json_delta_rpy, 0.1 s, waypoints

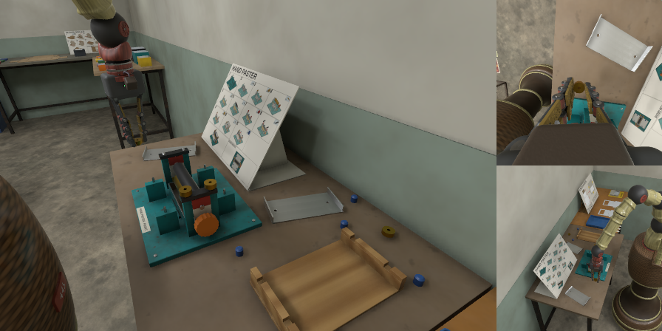R 348 424 126, 0 1 -100, 96 29 1, 23. Base. Camera 388 -384 433, 30 82 -49, 93 -36 -3

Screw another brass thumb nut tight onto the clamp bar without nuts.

{"arm": {"position": {"x": 39.3, "y": -41.3, "z": 27.3}, "rotation": {"roll": -0.6, "pitch": 0.0, "yaw": 35.7}, "grip": 0.11}}
